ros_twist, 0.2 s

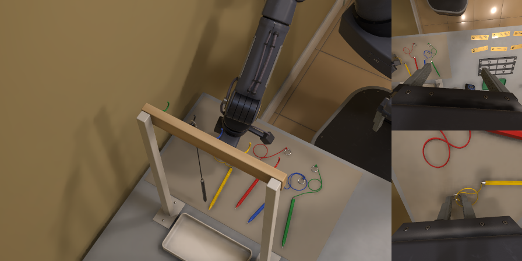R 618 -245 14, 7 -19 -98, 94 33 0, 22. L 504 140 326, 0 0 -100, 0 100 0, 110. Camera 1180 263 1422, -33 -37 -87, -66 75 -6

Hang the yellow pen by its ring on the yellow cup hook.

right_twist: {linear: {x: 0.000, y: 0.000, z: 0.000}, angular: {x: 0.01, y: -0.03, z: 0.00}}
right_gripper: {position: 0.019}
left_twist: {linear: {x: 0.000, y: 0.000, z: 0.000}, angular: {x: 0.00, y: 0.00, z: 0.00}}
left_gripper: {position: 0.110}
